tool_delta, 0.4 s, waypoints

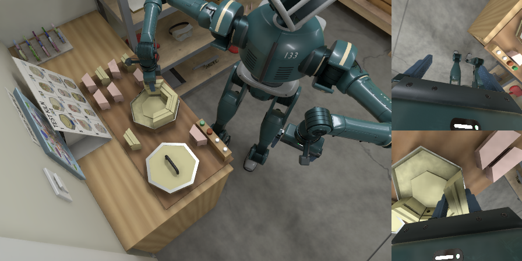R -179 946 718, 0 100 0, -7 0 100, 39. L 332 797 332, 0 100 0, -88 0 48, 110. Base. Camera 1872, 1 89 46, 100 -2 0

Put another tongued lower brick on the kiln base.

R500498516500500500490 L500500500 B500500500
